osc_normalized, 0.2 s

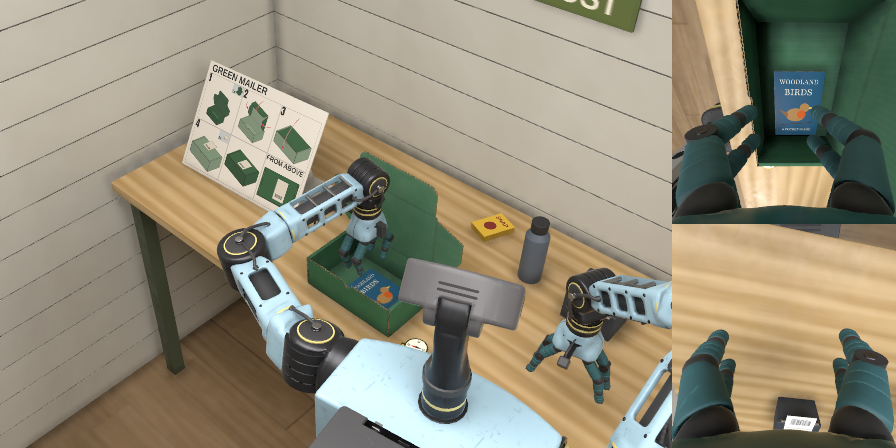R 424 -91 142, 0 0 -100, 0 100 0, 112, tips 19 -66 131, 19 66 131, -19 66 131, -19 -66 131. L 495 396 133, 1 1 -100, 99 -17 1, 55, tips 19 35 131, 19 -35 131, -19 -35 131, -19 35 131. Base. Camera -578 -244 1290, 63 42 -65, 55 -83 0

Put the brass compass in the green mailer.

[0.000, 0.000, 0.000, 0.000, 0.000, 0.000, -1.00, 0.000, 0.000, 0.000, 0.000, 0.000, 0.000, 0.000, 0.000, 0.000, 0.000, 0.000, 0.000, -0.100, -0.267, -0.011, 0.007, -0.001, 0.002, 0.01, 0.000, 0.000, 0.000, 0.000, 0.000, 0.000, 0.000, 0.000, 0.000, 0.000, 0.000, 0.000, 0.000, 0.000, 0.000]
